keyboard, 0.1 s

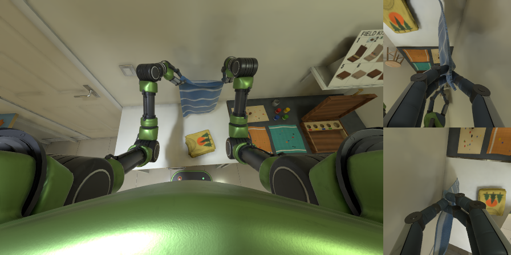R 189 564 557, 0 95 31, 28 29 -91, 0, tips 0 -7 144, 12 5 146, -12 -2 144. L -57 562 545, 61 77 20, -10 -17 98, 0, tips 0 9 145, 12 -4 148, -12 -5 147. Base. Head 0 66. Camera 1820, -1 91 40, 100 1 0

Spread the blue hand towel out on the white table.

R> a1 L> a1 B -1 21 0.0
